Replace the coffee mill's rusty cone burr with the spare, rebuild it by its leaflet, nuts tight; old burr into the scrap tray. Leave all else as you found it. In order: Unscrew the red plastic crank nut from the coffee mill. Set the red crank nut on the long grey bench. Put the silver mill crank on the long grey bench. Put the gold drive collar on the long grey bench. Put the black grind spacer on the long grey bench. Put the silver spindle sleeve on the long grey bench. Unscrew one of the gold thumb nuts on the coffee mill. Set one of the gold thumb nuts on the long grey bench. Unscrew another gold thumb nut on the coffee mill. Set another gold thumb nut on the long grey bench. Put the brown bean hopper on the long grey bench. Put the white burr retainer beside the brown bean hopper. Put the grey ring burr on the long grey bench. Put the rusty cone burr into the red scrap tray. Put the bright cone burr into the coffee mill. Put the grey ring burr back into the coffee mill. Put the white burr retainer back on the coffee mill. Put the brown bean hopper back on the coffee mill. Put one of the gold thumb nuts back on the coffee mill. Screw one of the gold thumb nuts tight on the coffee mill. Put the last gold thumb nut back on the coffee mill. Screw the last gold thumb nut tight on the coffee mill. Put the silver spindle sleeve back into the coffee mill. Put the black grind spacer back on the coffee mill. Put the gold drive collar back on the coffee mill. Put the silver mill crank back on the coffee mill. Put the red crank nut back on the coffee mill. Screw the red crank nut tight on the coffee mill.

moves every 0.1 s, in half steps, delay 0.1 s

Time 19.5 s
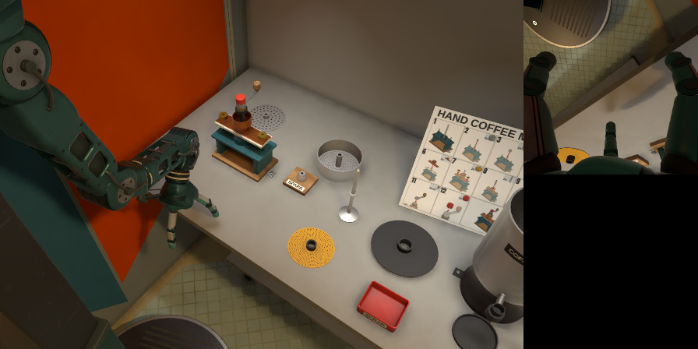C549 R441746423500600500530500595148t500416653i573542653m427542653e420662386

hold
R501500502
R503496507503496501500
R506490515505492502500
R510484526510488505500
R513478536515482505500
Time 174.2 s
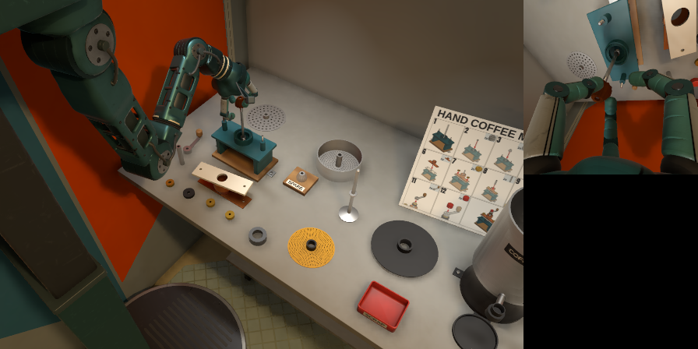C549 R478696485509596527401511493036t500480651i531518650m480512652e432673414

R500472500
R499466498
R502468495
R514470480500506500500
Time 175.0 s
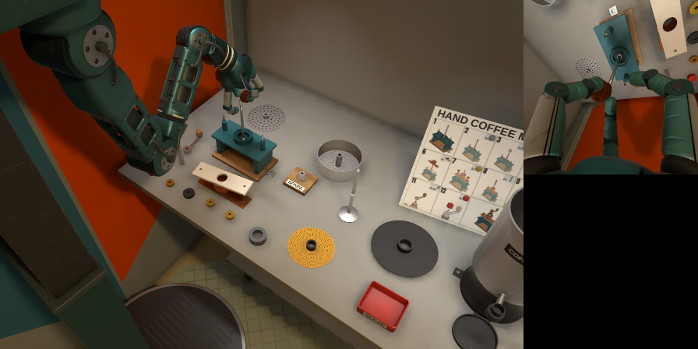C549 R485687474511596526401510505036t500480651i531518650m480512652e435672413

R551512419498528501500
R548518424498526501500
R546520429498524501500
R545524432498524501500
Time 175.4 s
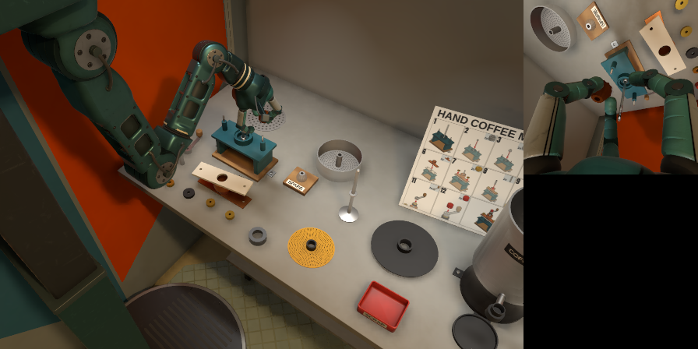C549 R497690457515596523403509524036t500480651i531518650m480512652e435673407

R545526432500524500500
R543528433500522500500
R542528431498522501500
R542528431498524501500
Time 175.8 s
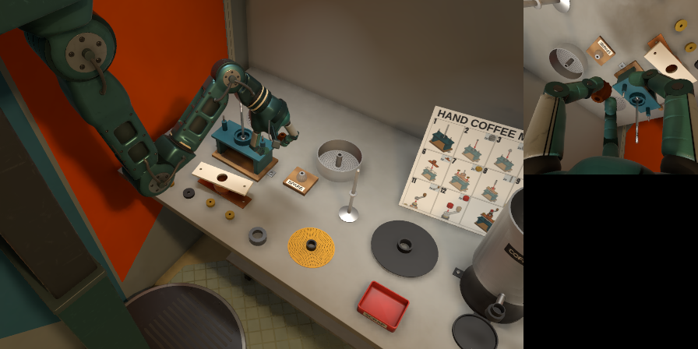C549 R507696442517596520409508540036t500480651i531518650m480512652e434674403

R543528433498524501500
R544528434498524501500
R544528434498524501500
R545528432497524499500
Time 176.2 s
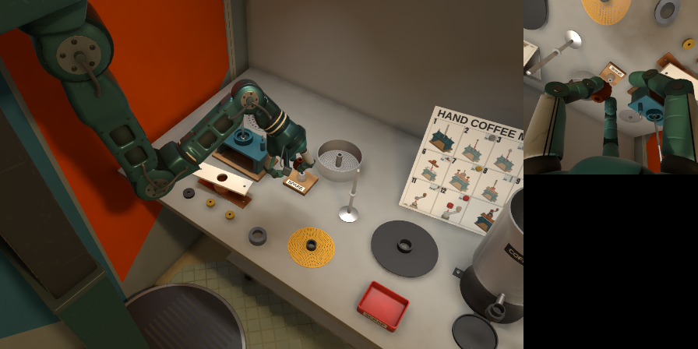C549 R517702427519597516418507556036t500480651i531518650m480512652e437674401

R544528430497522499500
R542528431498522501500
R543528433500524500500
R544526434500524500500
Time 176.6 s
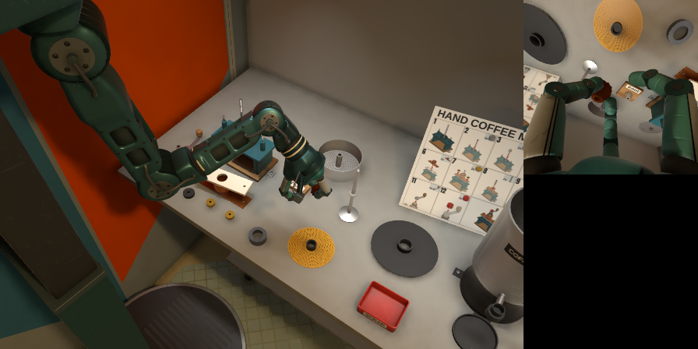C549 R527709412521597512428507570036t500480651i531518650m480512652e442673400

R543526433498524501500
R545528432498524501500
R545528432497524499500
R543528433498524501500
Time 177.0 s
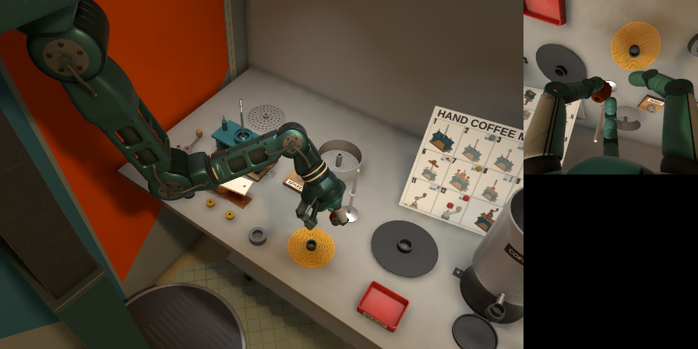C549 R537715397522597508442506581036t500480651i531518650m480512652e450671399

R542528431498524501500
R543526433498522501500
R543526433498522501500
R543526433498524501500
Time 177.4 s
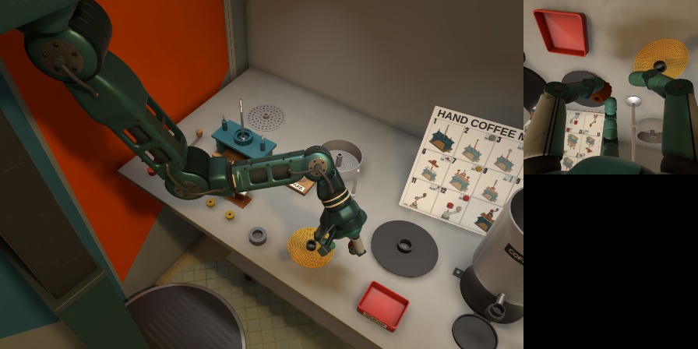C549 R546722382521598503457506590036t500480651i531518650m480512652e462666395

R544526434497524499500
R538522443497520499500
R529518457500514500500
R515508477500508500500
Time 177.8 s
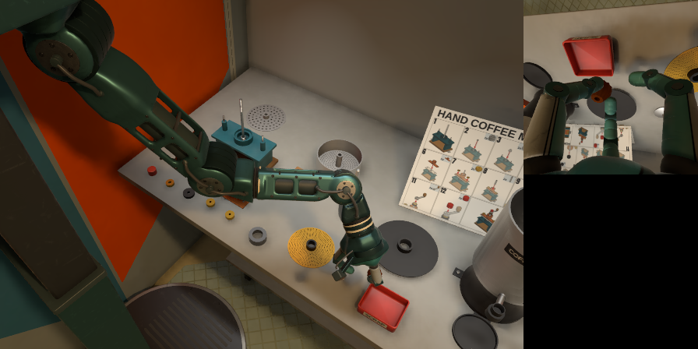C549 R555727368521598499472507596036t500480651i531518650m480512652e475658391

R504500494
hold
hold
hold
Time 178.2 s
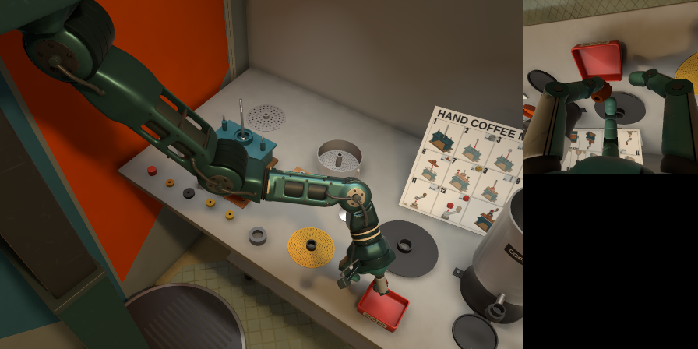C549 R557728366521598499474507596036t500480651i531518650m480512652e476657391

R500500500
R500510500e498512501
R500526500e498528501
R498540501e500540500
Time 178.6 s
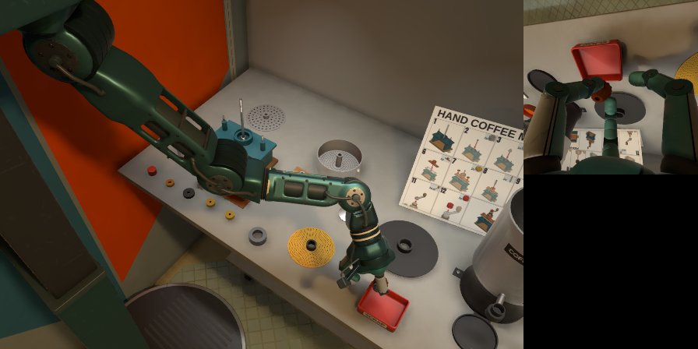C549 R557730366521598499474507596036t500480651i531518650m480512652e476660391

R500544500e500542500
R500542500e500542500
R500532500e498540501
R500516500e498524501
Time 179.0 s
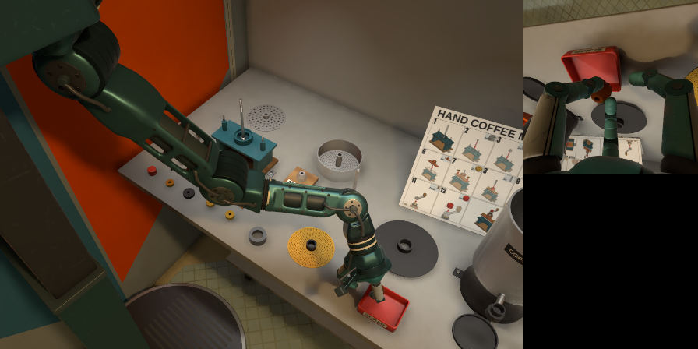C549 R557740367521598499474507596036t500480651i531518650m480512652e476669391

hold
hold
hold
hold
